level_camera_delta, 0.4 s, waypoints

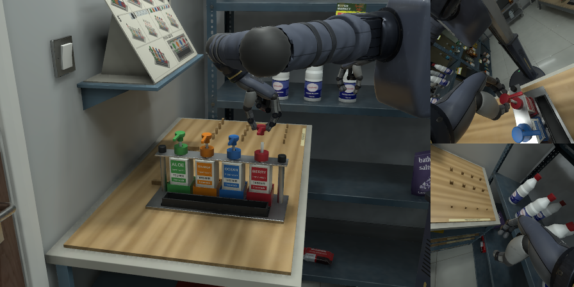R 479 409 1629, 0 100 0, -61 0 79, 38, tips 15 20 124, 24 73 125, 6 73 125, -10 40 66, -22 39 60. L 115 377 1131, 0 100 -1, -100 0 4, 19, tips 15 -30 124, 23 -64 125, 6 -63 125, -10 -43 56, -22 -42 51. Base. Camera 610, 0 35 94, 100 1 0

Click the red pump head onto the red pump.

R500500500500500500501t500500500i500500500m500500500r500500500l500500499 L500516499499499499485t502472489i498516494m500513494r500500500l500500500 B500500500
